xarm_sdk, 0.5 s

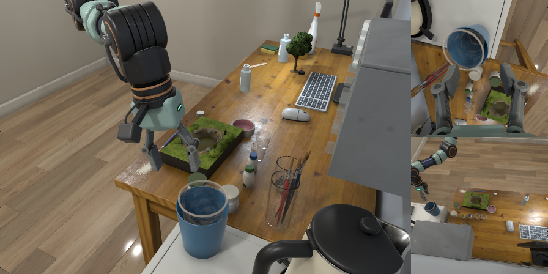R 346 -478 269, 20 -6 -98, -96 17 -21, 63. Base. Camera 432 -902 624, -6 82 -57, 100 8 0
arm.set_servo_cartesian([345.6, -478.3, 269.1, -168.0, -1.2, -100.4])
arm.set_gripper_position(556)
base.move(0.0, 0.0, 0.0)

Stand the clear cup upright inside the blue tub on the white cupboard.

arm.set_servo_cartesian([343.1, -477.5, 296.7, -168.2, -0.7, -100.5])
arm.set_gripper_position(670)
base.move(0.0, 0.1, 0.0)
